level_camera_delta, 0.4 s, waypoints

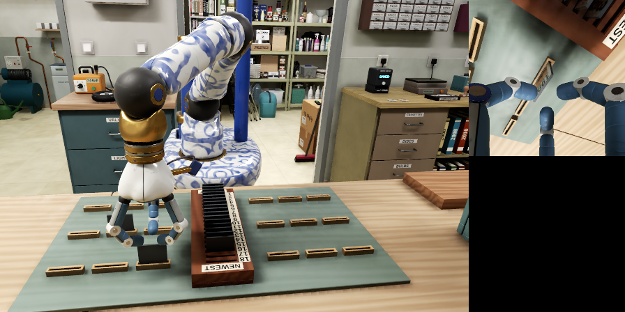R -136 343 457, 1 100 -7, 13 -7 -99, 26, tips 0 -21 133, 18 10 133, -19 11 133. Base. Camera 414, 1 37 93, 100 -2 0

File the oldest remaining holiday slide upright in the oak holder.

R499515501501499501488t500506500i493496500m505496500 B500500500
